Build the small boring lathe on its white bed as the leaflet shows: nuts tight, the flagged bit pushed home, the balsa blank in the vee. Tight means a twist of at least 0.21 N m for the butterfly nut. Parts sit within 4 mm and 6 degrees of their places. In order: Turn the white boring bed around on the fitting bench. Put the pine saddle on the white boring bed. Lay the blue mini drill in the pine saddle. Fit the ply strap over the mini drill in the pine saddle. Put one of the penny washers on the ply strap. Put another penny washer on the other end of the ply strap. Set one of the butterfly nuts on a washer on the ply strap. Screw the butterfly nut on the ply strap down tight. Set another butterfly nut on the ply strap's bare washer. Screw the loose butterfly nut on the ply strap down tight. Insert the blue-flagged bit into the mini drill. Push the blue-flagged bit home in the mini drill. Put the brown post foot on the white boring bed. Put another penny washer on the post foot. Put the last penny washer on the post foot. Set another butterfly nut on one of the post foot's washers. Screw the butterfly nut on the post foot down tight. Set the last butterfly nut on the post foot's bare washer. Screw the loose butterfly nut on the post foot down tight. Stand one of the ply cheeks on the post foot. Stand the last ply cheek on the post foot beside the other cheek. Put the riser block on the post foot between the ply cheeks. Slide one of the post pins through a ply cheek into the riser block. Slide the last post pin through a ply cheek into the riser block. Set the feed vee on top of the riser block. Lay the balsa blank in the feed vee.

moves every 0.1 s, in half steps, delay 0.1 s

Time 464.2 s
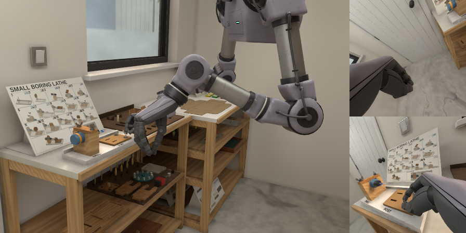C514 R452611598463557427407482532000t516538624i521555625m505545564r488542557l472540551e559544622 L489573439504599484600496502000t514459624i521449625m505450625r489449622l471448609e586551455

R500510500
R500510500
R500512500
R500508500
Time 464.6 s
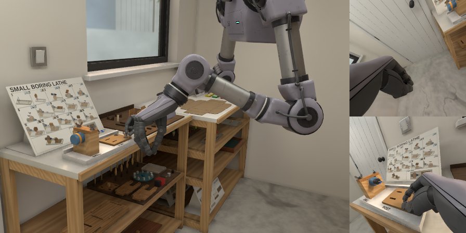C514 R452613598463557427407481532000t516538624i521555625m505545564r488542557l472540551e559545621 L489572439504599484600496502000t514459624i521449625m505450625r489449622l471448609e586551455

hold
Rt501507498i499493498l500499501
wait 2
Rt501503499i500496499
Rt501500500i500500499l500501499
Rt500499500i500501500
hold
Rt500499500i500501500
Rt500499500i500501500
Rt500496500i500504500
hold
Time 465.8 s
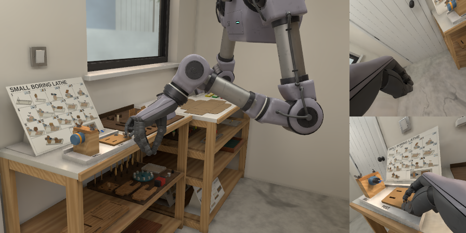C514 R452614598463557427407481532000t515536624i521557625m505545564r488542557l472540551e558545620 L489573439504599484600496502000t514459624i521449625m505450625r489449622l471448609e586551455

Ri500503500
hold
R500492504502498500500i500502500
R503478510506496500500i500503500
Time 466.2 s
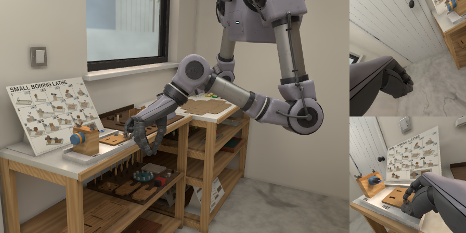C514 R452614598463557427407481532004t515533624i522559625m505545564r488542557l472540551e558545620 L489573439504599484600496502000t514459624i521449625m505450625r489449622l471448609e586551455

R503472512516490499500t500499500i500501500m500499503r500499503l500499503
R498478502532478498500m500500506r500499505l500499504
R490482495544470497500m500500506r500498506l500499504
R485484491554464495500m500500506r500499505l500499504
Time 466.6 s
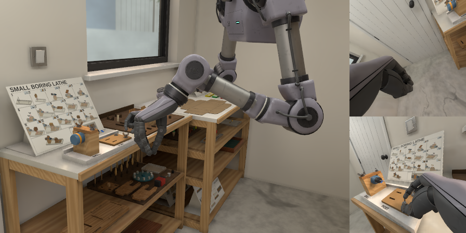C514 R453610600467564430405480525005t515533624i522562625m505544566r488542558l472540553e561543623 L489573439504599484600496502000t514459624i521449625m505450625r489449622l471448609e586551455

R485486489562460494500m500499505r500499504l500499504
R485488487568458494500r500500503l500499503
R485490487568458494500l500499502
R487492487564458496500
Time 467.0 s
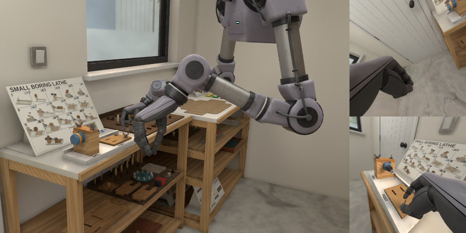C514 R451608598489591460403481485005t515532624i522561625m505543574r489540565l473538559e557547616 L489573439504599484600496502000t514459624i521449625m505450625r489449622l471448609e586551455

R487494487560460496500
R493510490540474495500
R498530496518492497500
R502534502504530498500
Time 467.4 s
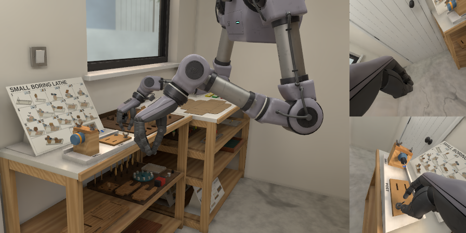C514 R448608597497600496410496456005t515532624i522561625m505543574r489540566l473538559e551551605 L489572439504599484600496502000t514459624i521449625m505450625r489449622l471448609e586551456

R502524500500572500500
R504514498500596500500
R506506498502602500500
R504502500502602500500
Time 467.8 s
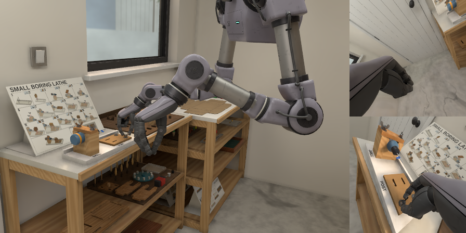C514 R449613597498600498400498496006t515532624i522562625m505543574r489540566l473538559e554554592 L489572439504599484600496502000t514459624i521449625m505450625r489449622l471448609e586551455

R502502498502604502500t500499500i500499500
R502502498502604502500
R502500498502596500500i500499501
R500494500502532500500
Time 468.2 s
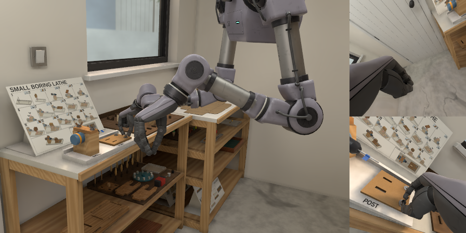C514 R450613597497600500423498564006t515531624i522562625m505543574r489540566l473538559e550555576 L489572439504599484600496502000t514459624i521449625m505450625r489449622l471448609e586551455

R500488502502446500500
R502484506502396500500t501501500
R498480504500380500500i500500499
R494482500498378500500
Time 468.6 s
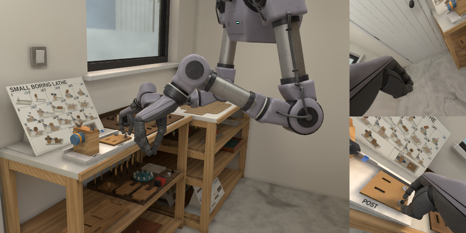C514 R450611597498600501413498549006t515531624i522561626m505543574r489540566l473538559e553555579 L489573439504599484600496502000t514459624i521449625m505450625r489449622l471448609e586551455

R494486500498378502500
R496492500498376500500i500501500
R496494498496376500500
R494494498496378500500
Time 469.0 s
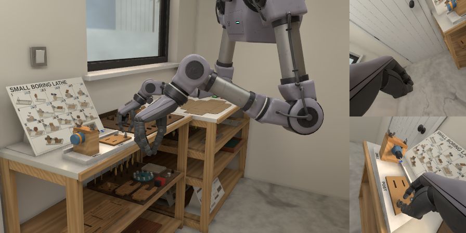C514 R449609598499600500406499465006t515532624i522561625m505543574r489540566l473538559e552552600 L489573439504599484600496502000t514459624i521449625m505450625r489449622l471448609e586551455

R496496498496376500500
R496496498496380498500
R496496496496380498500
R498496494498378498500
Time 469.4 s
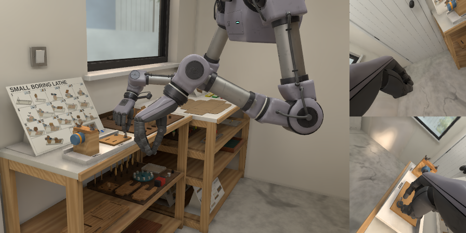C514 R448609597499600499467499406006t515531624i522561625m505543574r489540566l473538559e532546610 L489573439504599484600496502000t514459624i521449625m505450625r489449622l471448609e586551455

R500496494498380498500
R502498494500380496500
R500498494500382496500
R500506494500418496500
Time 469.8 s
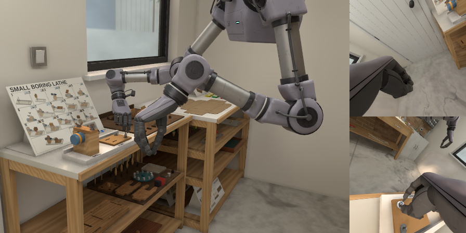C514 R448609597501600498551498414006t515531624i522561625m505543574r489540566l473538559e505537597 L489573439504599484600496502000t514459624i521449625m505450625r489449622l471448609e586551456

R502518496502464498500
R504520500
hold
R498500500
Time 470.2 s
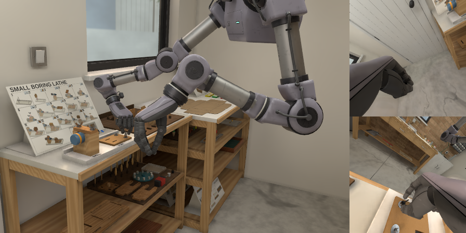C514 R449612596502600499579497438006t515531624i522561625m505543574r489540566l473538559e493528589 L489573439504599484600496502000t514459624i521449625m505450625r489449622l471448609e586551455

hold
R500500500500504500500 Lt501497499i500503499
R500504500500540500500
R498510504500586500500
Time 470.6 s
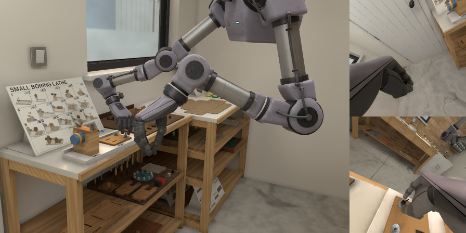C514 R448612596502600499579498438006t515531624i522561625m505543574r489540566l473538559e493528589 L489573439504599484600496502000t514459624i521449625m505450625r489449622l471448609e586551455

R503510508500612500500
R500504504498618500500
R502502502498620502500i500499500
R502500502498620502500
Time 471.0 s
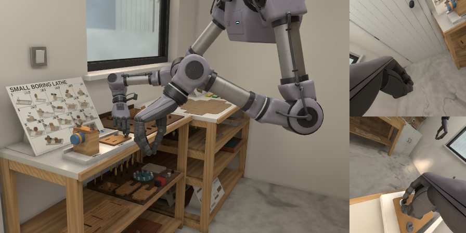C514 R448613597502600499518499402007t514531624i522562626m505543574r489540566l473538559e513541602 L489573439504599484600496502000t514459624i521449625m505450625r489449622l471448609e586551455

R504500502498622502500
R502500502498622502500i500498500
R502500502498622504500
R502500500500622504500t501501500
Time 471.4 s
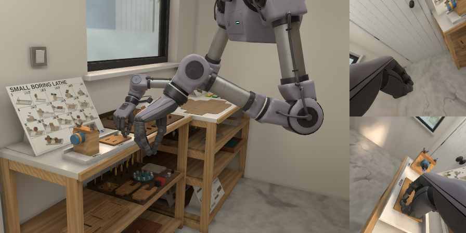C514 R449613597501600499437499423007t515531624i522562626m505543574r489540566l473538559e539549608 L489573439504599484600496502000t514459624i521449625m505450625r489449622l471448609e586551455

R502500502500620504500
R502500500502616502500
R504498500502616502500 Lt501498499
R502498498502616502500
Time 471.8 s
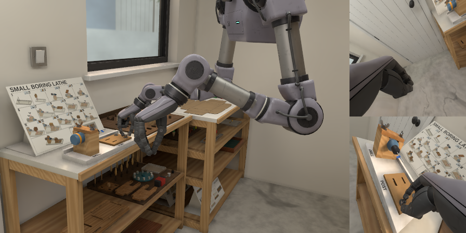C514 R449613597499600498400499497005t515532624i522561626m505543574r489540566l473538559e553554592 L489573439504599484600496502000t514459624i521449625m505450625r489449622l471448609e586551455

R502500498504618502500
R502500498504618500500i500499499
R500494500504562500500i500500499
R498488502502468500500
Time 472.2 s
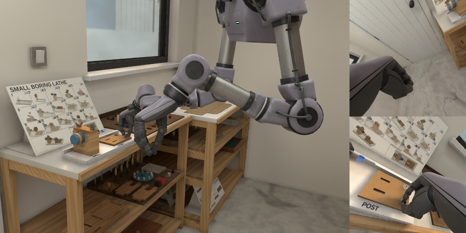C514 R450613597498600500432499573005t515532625i522561626m505543574r489540566l473538559e549554574 L489572439504599484600496502000t514459624i521449625m505450625r489449622l471448609e586551456

R500484506502404500500i500501500
R498480504500384500500
R496480502500376502500
R494484500498378502500
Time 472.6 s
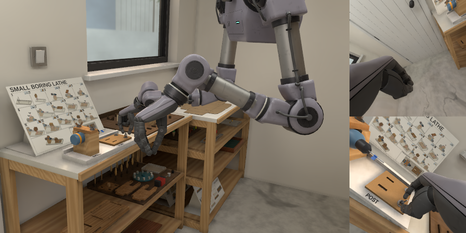C514 R450610598499600500406498533005t515532625i522561625m505543574r489540566l473538559e554555583 L489573439504599484600496502000t514459624i521449625m505450625r489449622l471448609e586551455

R498492500498378500500
R496494498498376500500
R496496498496378500500
R496496498496380498500
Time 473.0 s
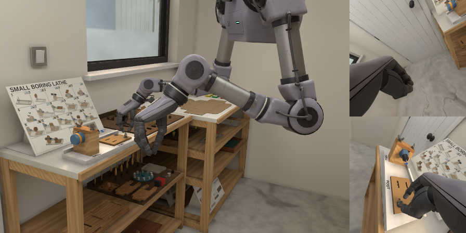C514 R449609598499600500414499449005t515532625i522561625m505543574r489540566l473538559e549551604 L489573439504599484600496502000t514459624i521449625m505450625r489449622l471448609e586551455

R496496498496378498500
R496496496496378500500
R498496496498380498500
R500498496500378498500
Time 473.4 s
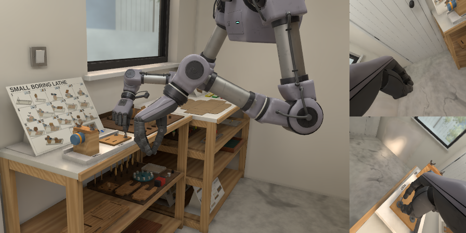C514 R448609597499600498483498401005t515532625i522561625m505543574r489540566l473538559e526545608 L489572439504599484600496502000t514459624i521449625m505450625r489449622l471448609e586551455

R500496494500378498500
R502496494500380496500
R502504494500410496500
R500518494502456496500
